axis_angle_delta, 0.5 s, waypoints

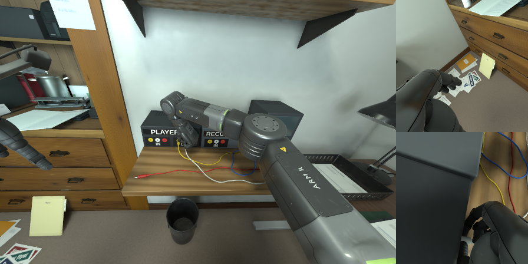R 654 -160 32, 35 21 -91, -48 -80 -36, 0, tips 15 36 106, 20 56 107, 6 45 63, -10 43 55, -22 42 51. L 468 227 204, 15 -9 -98, -50 -86 0, 96, tips 15 12 123, 21 -106 124, 4 -106 125, -13 -107 122, -28 -104 102. Base. Head -20 22. Camera 167 -30 406, 80 -32 -51, -33 -94 6

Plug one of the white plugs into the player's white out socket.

right position: 0.2 -0.2 0.0; rotation: 0.01 -0.78 -0.63 0.2; thumb: 0.5 1.7 -1.0; index: 0.2 -1.6 -1.1; middle: 0.0 0.0 0.0; ring: 0.0 0.0 0.0; little: 0.0 0.0 0.0
left position: 0.0 0.0 0.0; rotation: 0.85 -0.52 -0.04 0.1; middle: 0.0 0.0 0.0
base: 0.0 0.0 0.0
